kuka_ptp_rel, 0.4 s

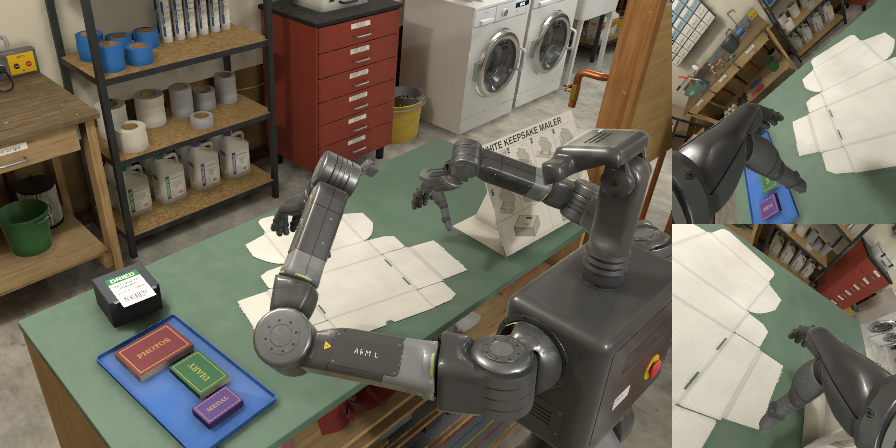R joints 73 46 -58 96 52 -91 54, 559 -266 983, -10 3 -99, 96 -25 -11, 96, tips 15 -27 115, 21 118 117, 4 119 117, -13 119 115, -27 110 98. L joints 86 35 -52 100 58 -104 48, 530 168 1124, -2 0 -100, -100 2 2, 96, tips 15 12 123, 21 -106 124, 4 -106 125, -13 -107 122, -28 -104 102. Torso joints 288. Base. Camera -311 858 1869, 62 -56 -54, -67 -75 1

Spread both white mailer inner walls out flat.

R: PTP_REL {A1 -2.63, A2 -0.58, A3 -1.19, A4 -1.62, A5 -1.88, A6 3.77, A7 -0.18}
R: SET_thumb({thumb_x -0.3, thumb_y 4.5, thumb_z 3.1})
R: SET_index({index_x 0.0, index_y -8.7, index_z 4.5})
R: SET_middle({middle_x 0.0, middle_y -7.5, middle_z 5.0})
R: SET_ring({ring_x 0.0, ring_y -8.0, ring_z 4.2})
R: SET_little({little_x 0.1, little_y -2.9, little_z 2.2})
L: PTP_REL {A1 -5.94, A2 -3.31, A3 -3.01, A4 -14.23, A5 -3.32, A6 13.41, A7 -12.83}
SET_torso({t1 1.2})
